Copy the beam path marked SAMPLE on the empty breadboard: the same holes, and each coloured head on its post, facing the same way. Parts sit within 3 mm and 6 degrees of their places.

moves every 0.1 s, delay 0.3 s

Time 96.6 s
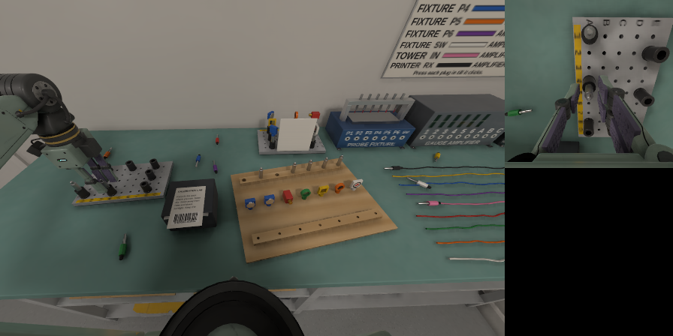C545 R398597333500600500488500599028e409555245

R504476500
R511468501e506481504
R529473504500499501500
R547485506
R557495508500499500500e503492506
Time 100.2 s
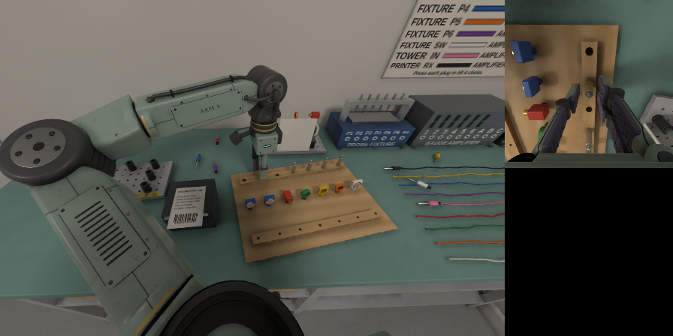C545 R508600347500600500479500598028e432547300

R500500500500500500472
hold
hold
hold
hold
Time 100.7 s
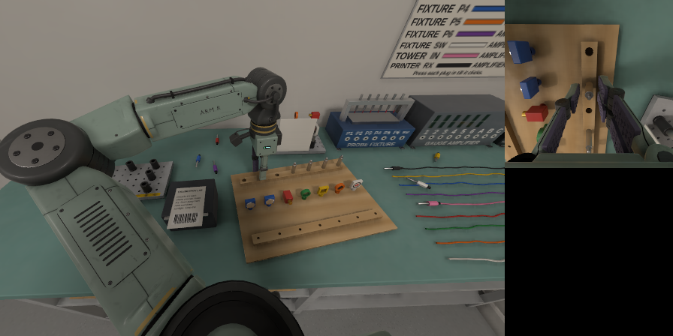C545 R508600347500600500479500598028e432547299

hold
hold
hold
R500499500
R500495500
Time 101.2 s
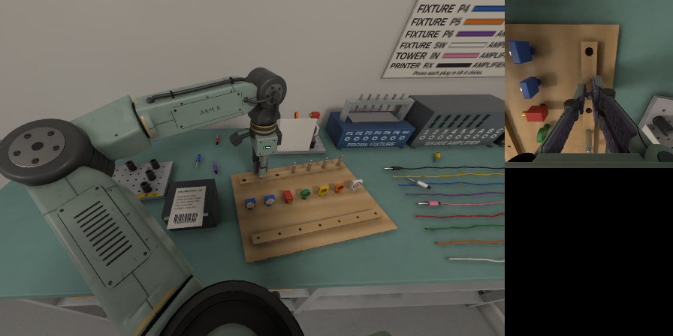C545 R508600347500600500479500598009e432547299

R500488500
R497476500
R492467500e500487491
R477465502500501500500e494489484
R463469503e487495478
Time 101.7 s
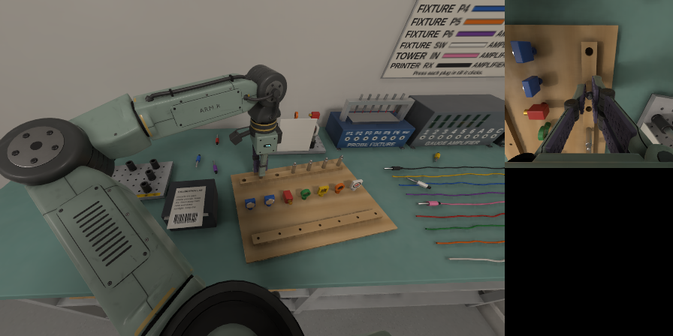C545 R508598347500600500479500598009e432546299

R451479503500501500500e481503475
R447489503e479508474
R444496504500501500500e480510475
R443498504e482511476
R442499504500501501500e484511477
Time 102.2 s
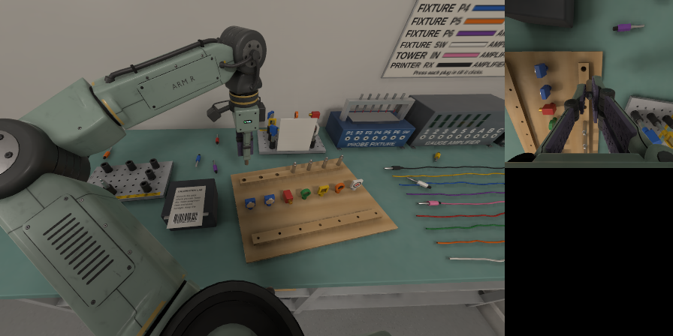C545 R494582348500600500480500598009e427543291

R444500504500501501500e487510479
R444500504500502501500e490506481
R443500504e493496477
R443499504500501501500e495493478
R443499504e496498484
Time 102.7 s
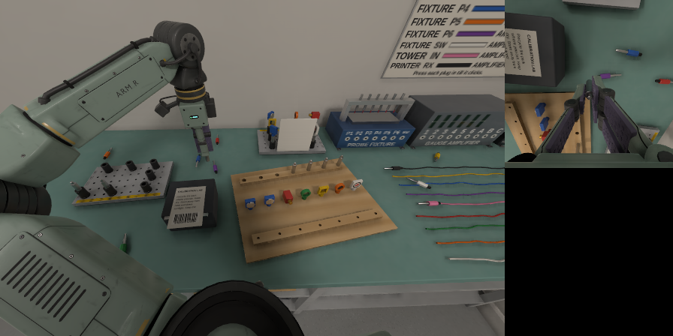C545 R465581350501600500482500598009e418549278

R443499504500501501500e496503490
R443500504e496506493
R444499504501501501500e497505497
R444500504501501501500e498504500
R443500504500502501500e500502503
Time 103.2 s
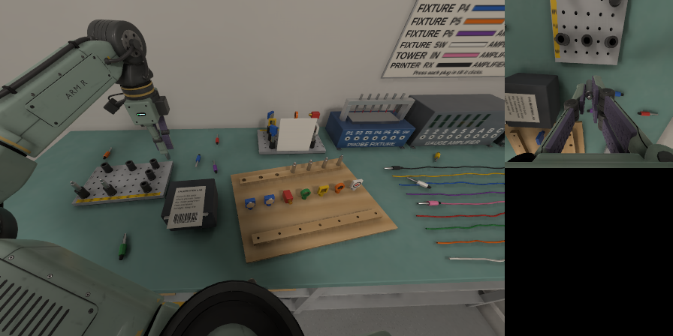C545 R435581352501600500484501599009e415548269

R443500504e502501507
R444500505e503502512
R445502505501501501500e504501515
R451505504e504502515
R460508504e504503514
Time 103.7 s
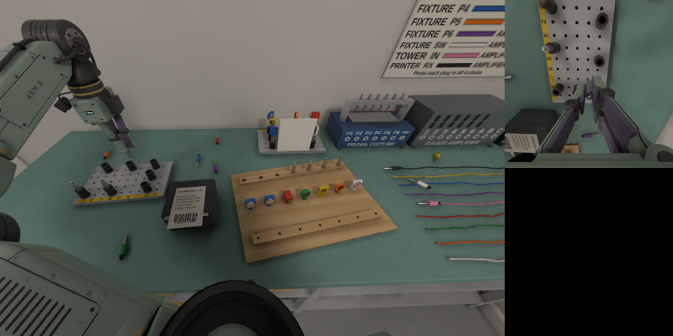C545 R406581354501600500486501599009e414551270

R476510503
R487510502
R496506502500501501500
hold
hold
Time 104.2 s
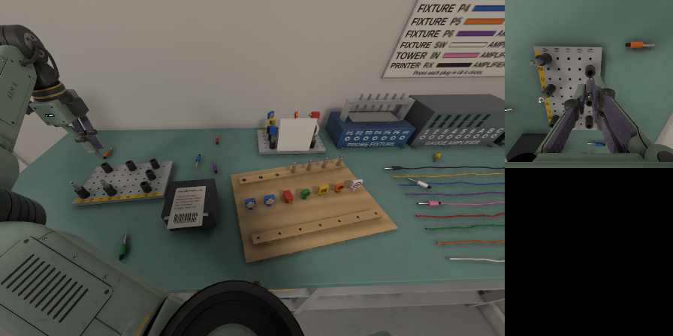C545 R383584355501600500487500599009e416552277

hold
R500507500
R500513500
R500515500
R500512500
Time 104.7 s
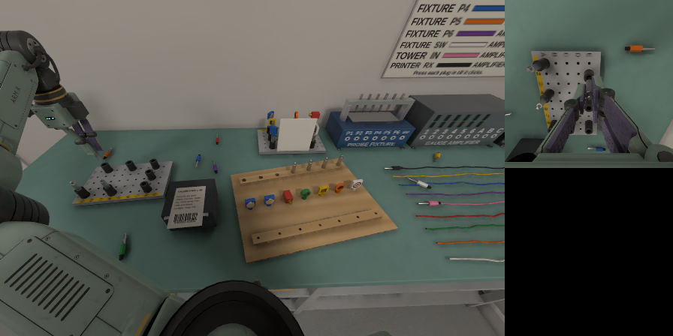C545 R382585356500600500488500599009e416553277

R500512500
R499514500
R500515500
R500512500
R500508500
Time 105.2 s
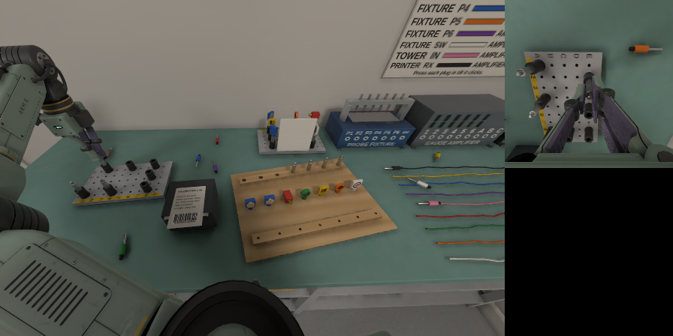C545 R382592356500600500488500599009e414557276

hold
hold
R500502500500500500519
hold
hold
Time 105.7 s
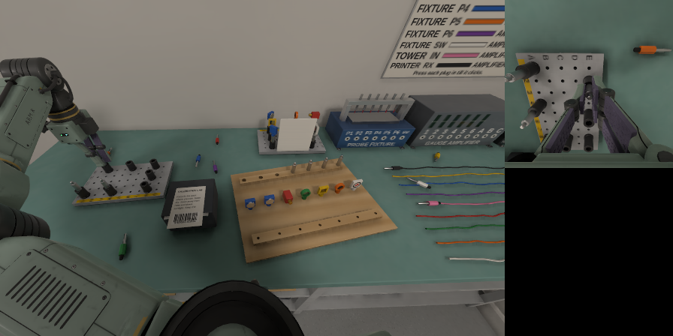C545 R382597356500600500488500599009e413560275

hold
hold
hold
R500496500
R500491500e502493502
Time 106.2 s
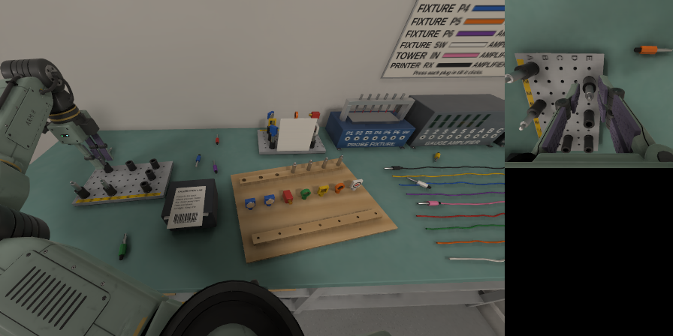C545 R382597356500600500488500599028e413560274

R502482500e504487503
R505472500e506483504
R518471500
R537478500500499500500
R551489499e497496487
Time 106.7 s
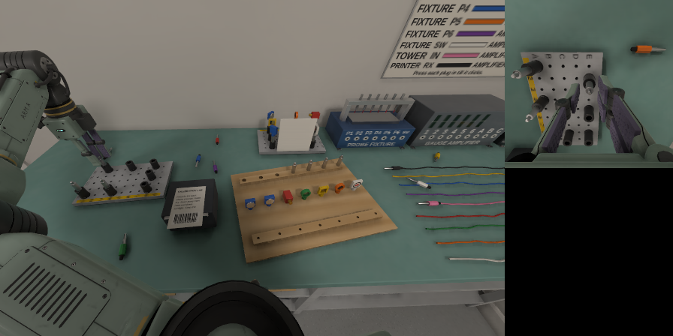C545 R383592356500600500488500599028e414557275

R556495500e498496489
R557499500500499499500e499496492
R558501500e499499497
R557501500499499499500e500500500
R557501500499499499500e502498504
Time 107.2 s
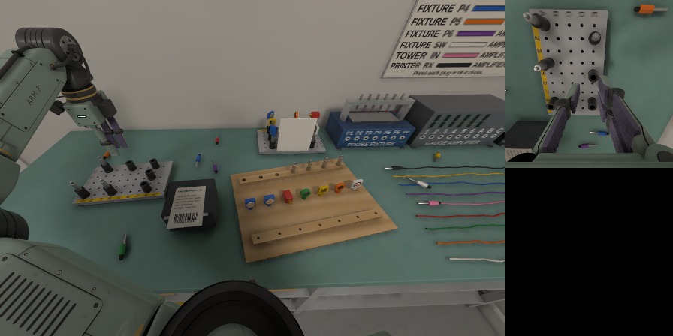C545 R404584356499600500487499599028e414552271

R559501500e504495507
R558501500500499499500e505495510
R558501500500499499500e506495512
R558501500500499499500e507495515
R557501500500499499500e509494518
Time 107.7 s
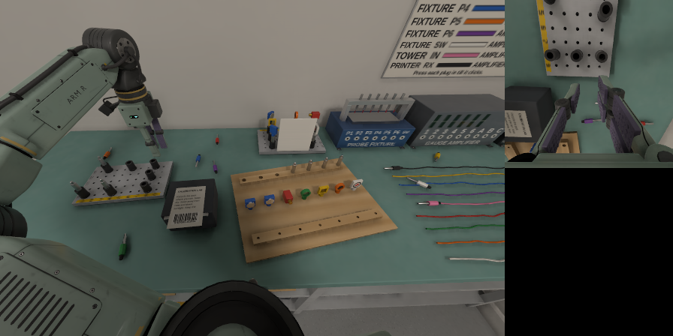C545 R434584356499600500485500599028e415551271

R558501501500499499500e511493521
R557501501e513492522
R558500500500499499500e515491523
R558501500e518491525
R557501500500499499500e520491526
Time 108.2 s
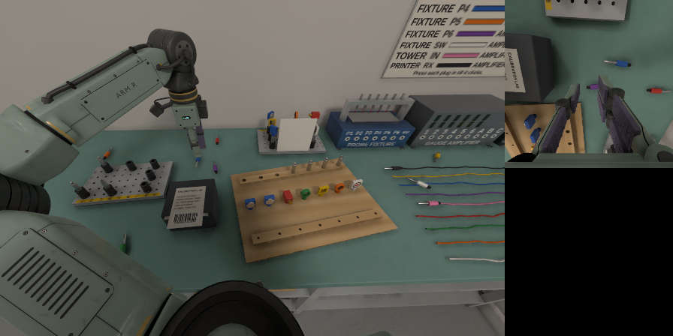C545 R464585356499600500483500599028e419548279

R558501501500499499500e523491528
R557500500e525491528
R556501500500499500500e526494529
R556501500e527505535
R557501500500499499500
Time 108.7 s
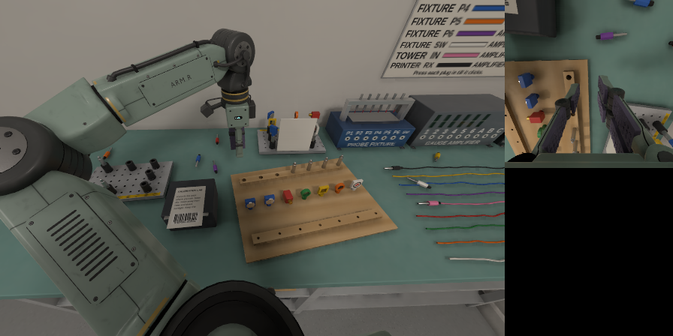C545 R494585356500600500482500598028e429542293

R557501500500499499500
R557501500
R558502500e540502529
R553505500500499499500e538510528
R546508500
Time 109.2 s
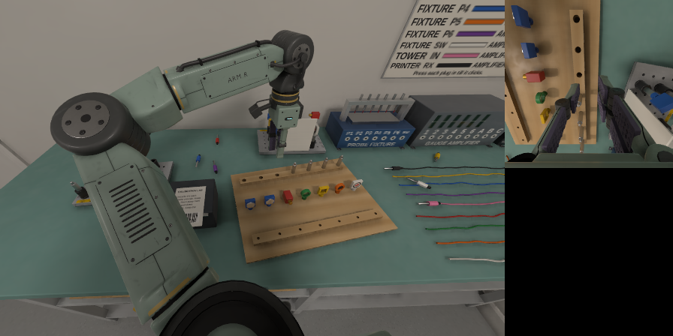C545 R523586356500600500480500598028e445542309

R533510500
R519510500501499500500
R508509500
hold
R500501500
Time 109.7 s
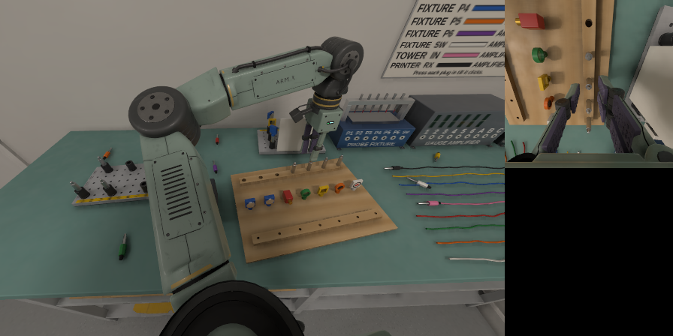C545 R546589356500600499479501598028e463544322

hold
R500500500
R500502500
R500506500
R500512500
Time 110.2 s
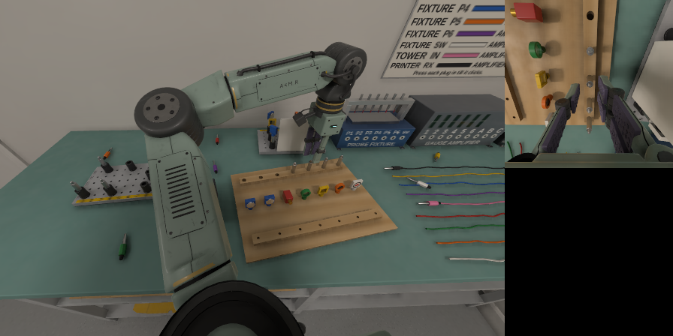C545 R547591356500600500478500598028e465545323

R500519501
R500521501e497507502
R500517500
R500509500
hold
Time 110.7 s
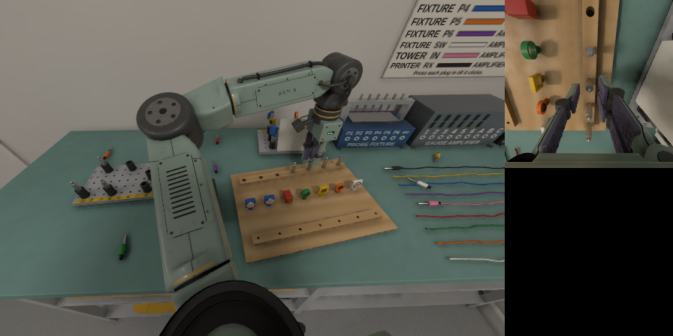C545 R547597356500600500478500598028e464548324

hold
hold
R500500500500500500472
hold
hold
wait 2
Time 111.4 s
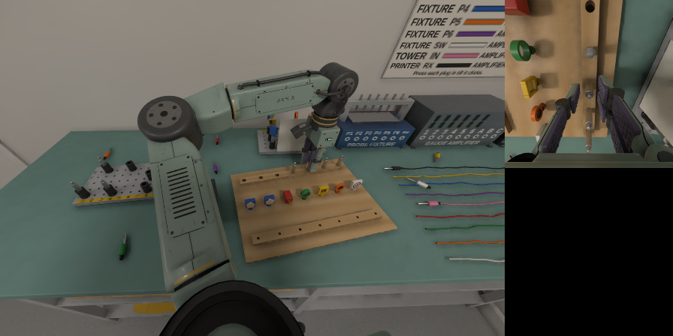C545 R547600356500600500478500598027e464549324

hold
hold
hold
hold
hold
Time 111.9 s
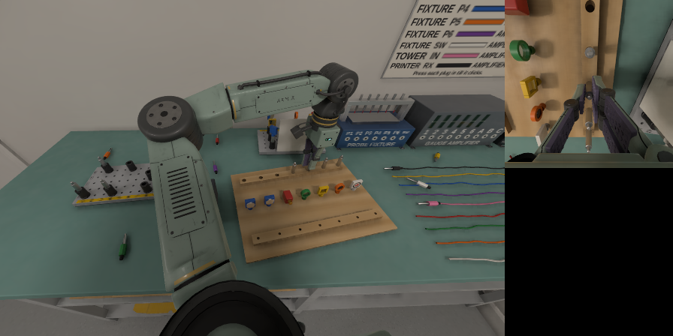C545 R547600356500600500478500598009e464549324

R500497500
R500492500
R498481499
R496469499500501500500
R487462498e493483489
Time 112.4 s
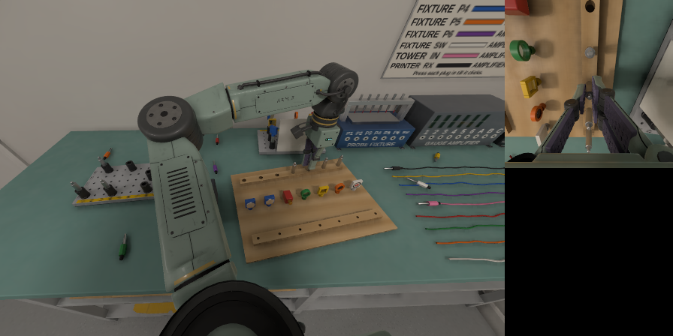C545 R547600356500600500478500598009e464549324

R473461496500501500500e483483484
R459469493e470489479
R449479492499501500500e461497476
R444490491e458503474
R443497491499501501500e458507473
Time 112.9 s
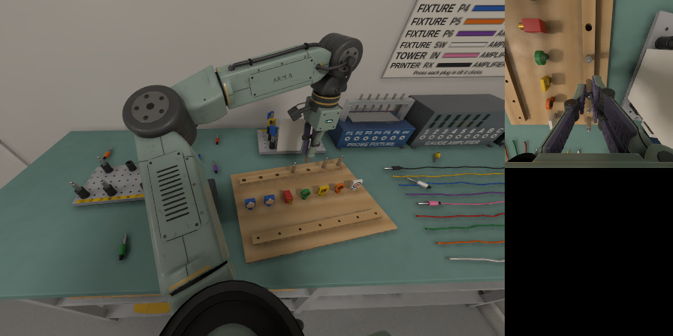C545 R542585355500600501480499598009e460543320

R443499491500502501500e459510471
R442500491e461512469
R442500491499501500500e464513468
R442500491e467504462
R442500490499501501500e470497456
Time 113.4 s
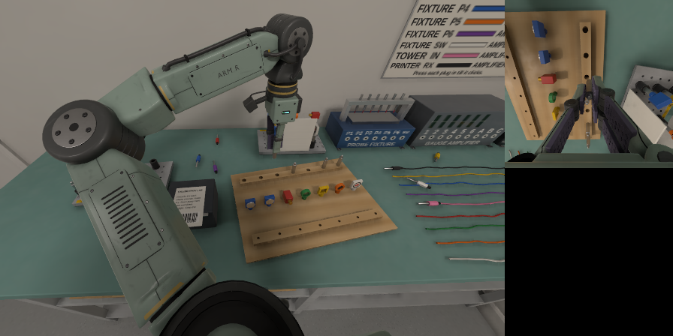C545 R514579350500600501482499598009e439544306

R443500490500501501500e474501459
R443500491e477501458
R442500491500501500500e481497456
R443499491e484501461
R442499491500502501500e487500461
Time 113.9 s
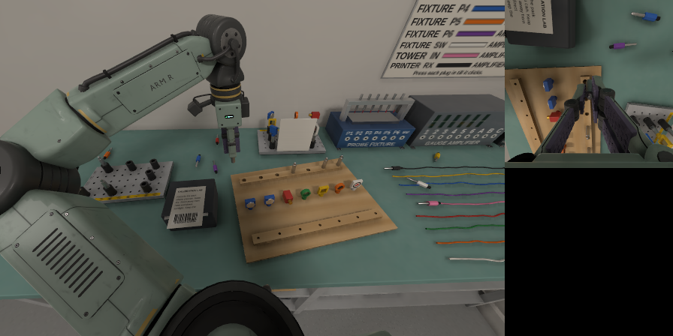C545 R484579346500600500483500599009e423547286

R444499491e491496463
R443499490e492500466
R443500491500501500500e495499469
R442503491e497496470
R447506491500501501500e497500476
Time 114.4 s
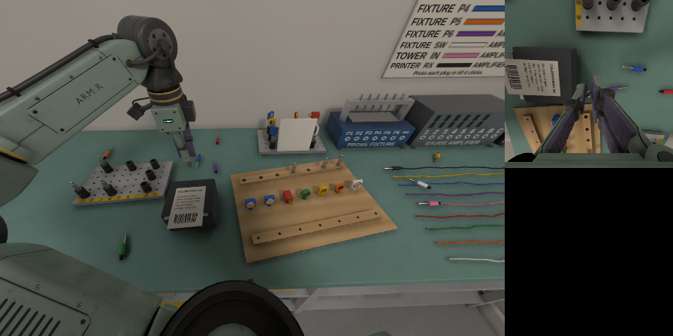C545 R455579341500600500486500599009e415547265

R455511492500501501500e495508483
R469516495e495512490
R483515498e497508494
R495510500e498505497
R499505500
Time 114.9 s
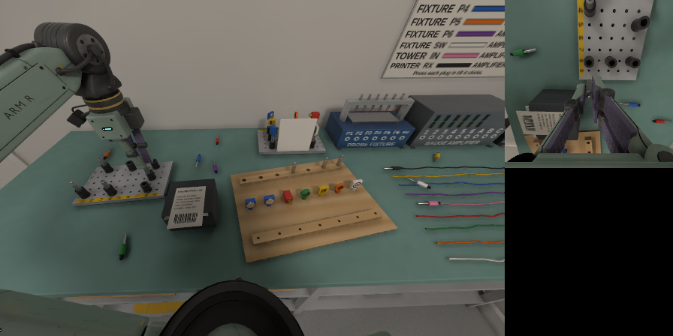C545 R427581336501600500487500599009e412548252

R500501500
hold
hold
hold
R500507500
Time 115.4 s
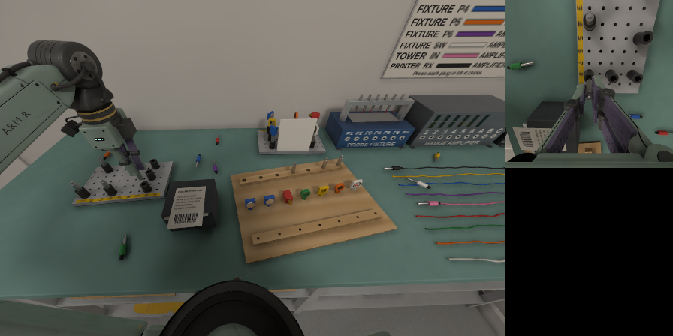C545 R423586336500600500488500599009e411551250

R500513500
R500515499
R500512500
R500512500
R500514500
R500515500e499505497
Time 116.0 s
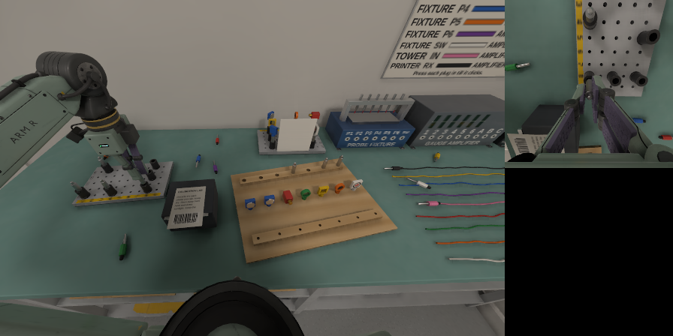C545 R423590335500600500488500599009e410554250

R500513500
R500507500
hold
hold
R500501500500500500519
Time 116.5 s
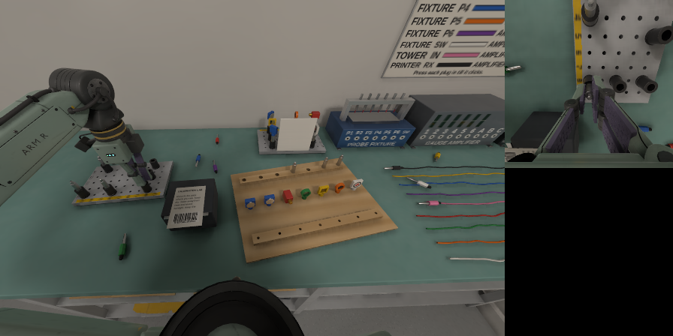C545 R423596336500600500488500599009e409556249

hold
hold
hold
hold
hold
R500497500
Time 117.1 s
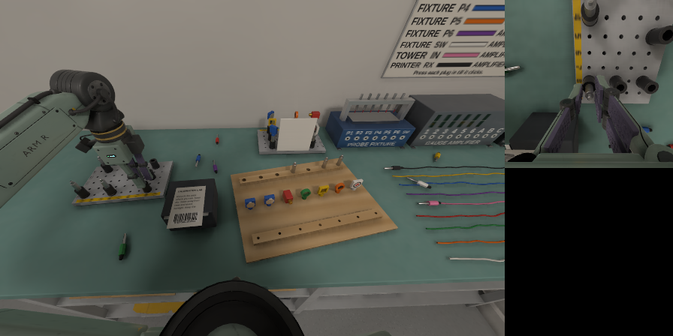C545 R423597336500600500488500599022e409557249

R500491500
R503481500
R507471501
R521471503e506481509
R540480507500499500500e507481514
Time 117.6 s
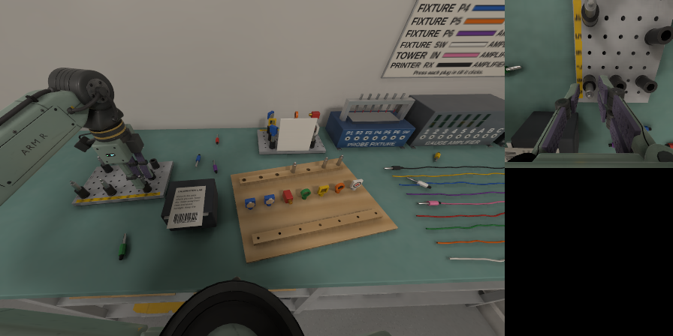C545 R423595335500600500488500599028e409556249

R555490509e507485520
R559497509500499500500e508487523
R559500509e509487525
R560501509500498499500e510488528
R560502509e512488531
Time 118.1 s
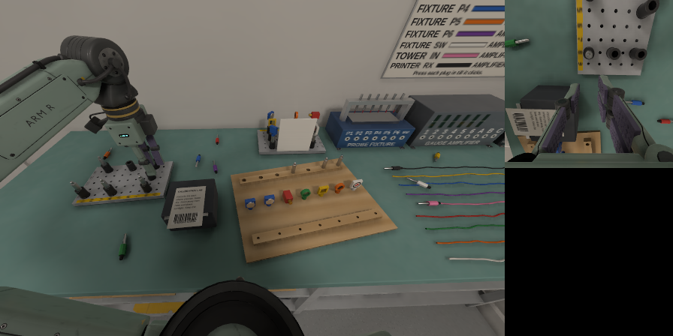C545 R438584338500600500487500599028e412548255

R559502510500498499500e515487533
R558501510e515496539
R561501510500499499500e516503545
R561501509500499499500e520499544
R559501509e524500544
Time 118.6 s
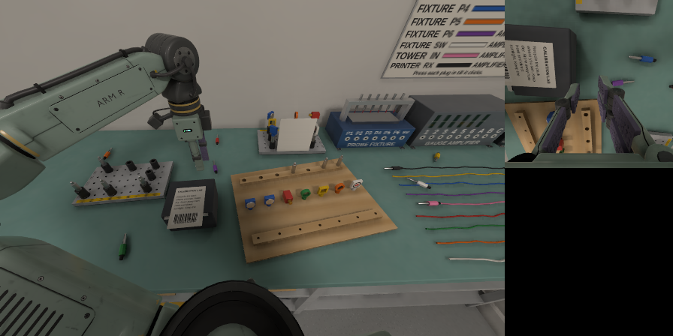C545 R468585343500600500484500599028e418541269

R558501509500498500500e526505546
R560502510e531501544
R560502510e535502543
R560502509501499499500e537507543
R555505509501498499500e536506536
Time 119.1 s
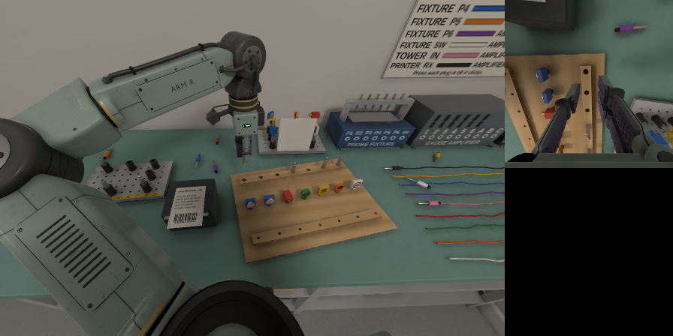C545 R499585347500600500482500598028e430541293

R549508508e535500528
R537511506
R522511504
R509510502
hold
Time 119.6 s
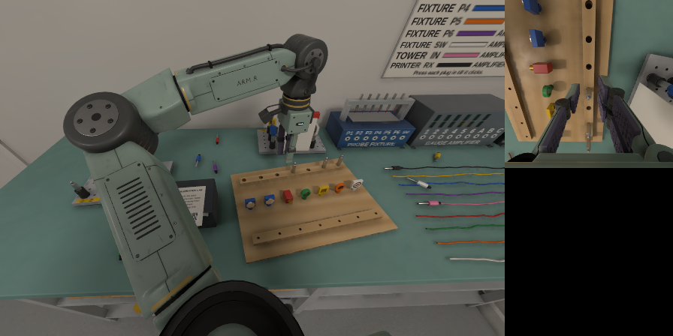C545 R528587352500600500479500598028e449542313

hold
hold
hold
R500504500
R500509500
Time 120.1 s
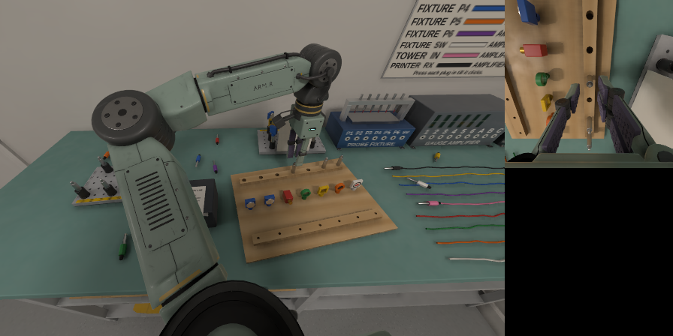C545 R534591353500600500479500598028e453544316

R500517500
R500521500e498507502
R500519501
R500512501
R500506500
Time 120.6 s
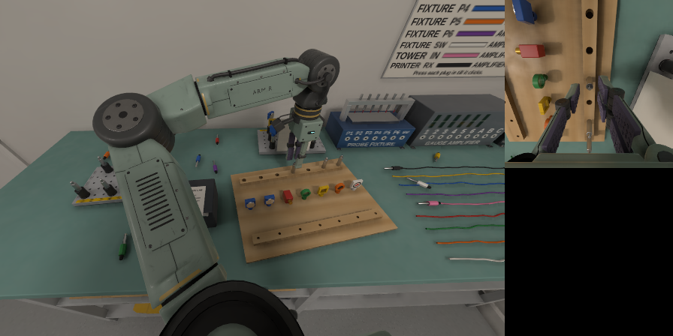C545 R534594353500600500479500598028e452545317

hold
R500500500500499500500
hold
hold
R500500500500500500472
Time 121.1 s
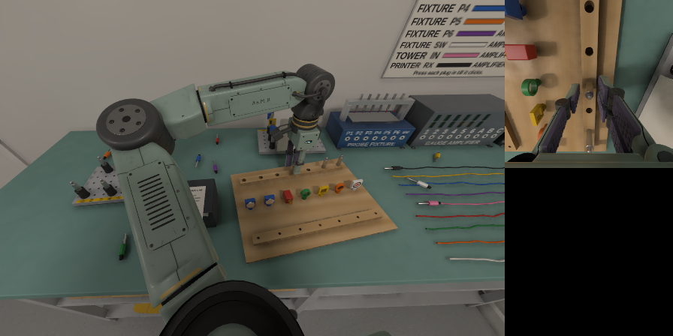C545 R534600353500600500479500598028e451548317

hold
hold
hold
hold
hold
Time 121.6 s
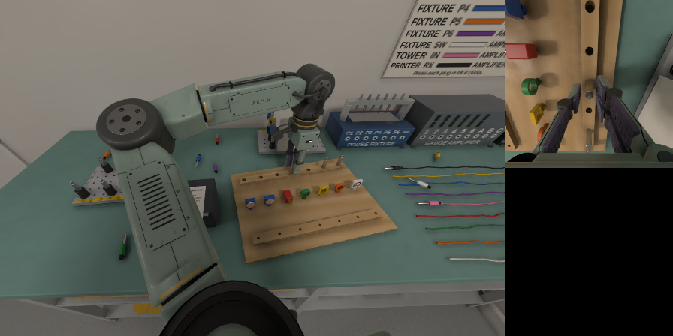C545 R534600353500600500478500598020e452547317

hold
hold
R500499500
R500494500
R499487500
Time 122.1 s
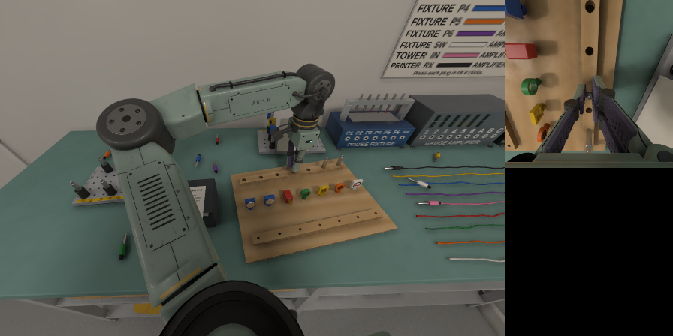C545 R534600353500600500478500598009e452548317

R496475500
R490465500500501500500e498485491
R474464501e487485484
R458469501e476491478
R446481502500501500500e468500475
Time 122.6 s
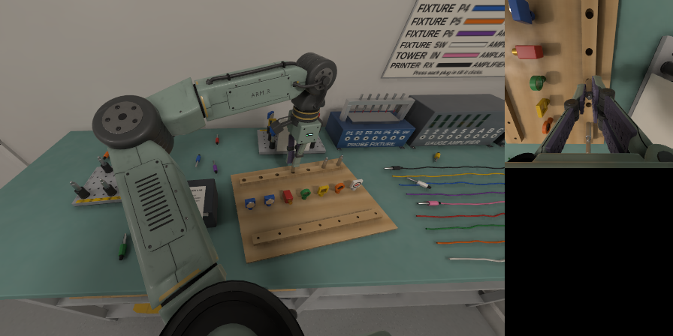C545 R533593353500600500479500598009e452546316

R443491503e467506474
R442497503499502501500e468509474
R441499502e469511473
R440499502e471511472
R441500502500501501500e474511472
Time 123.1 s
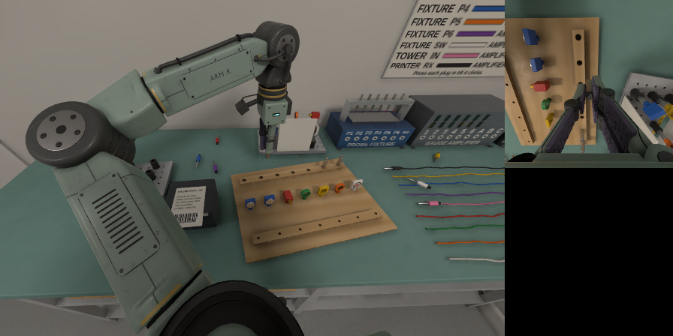C545 R509582354501600501480500598009e439543305

R442500503e477511474
R442499502500501501500e481501470
R439499502500501500500e484494467
R441499502500501500500e487497472
R440499503500501501500e488504478
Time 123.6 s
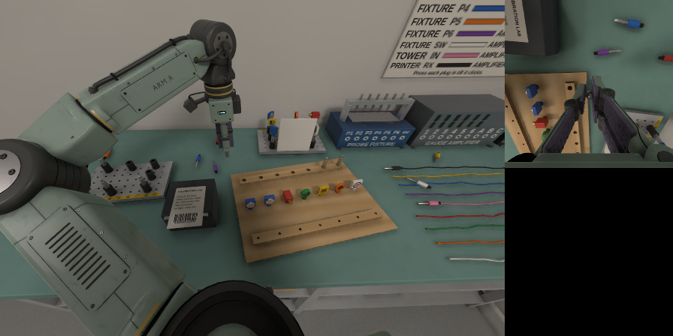C545 R479581355500600500483500598009e425549291

R442500503500501501500e490507483
R442500502500501501500e493498481
R441499502e496492481
R440498502500501501500e498493486
R441499503501502501500e497501492
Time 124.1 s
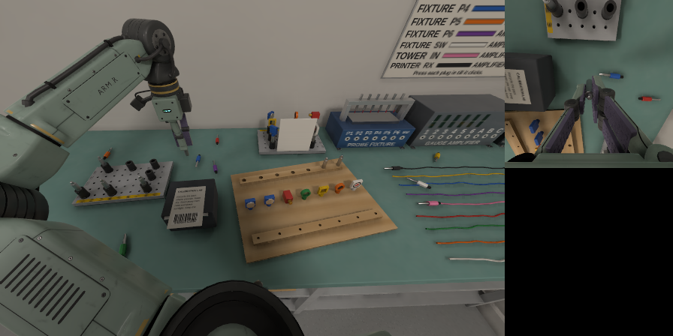C545 R448581356501600500485500599009e418550278

R440501503e497504497
R441502502e498505500
R449505502500501500500e499506503
R457508502e500505505
R473510502
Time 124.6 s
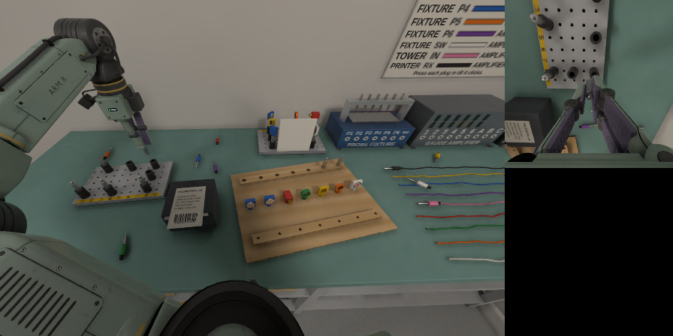C545 R417581357501600500487500599009e416549272

R485511502
R495507502
R499502501500500501500
hold
hold
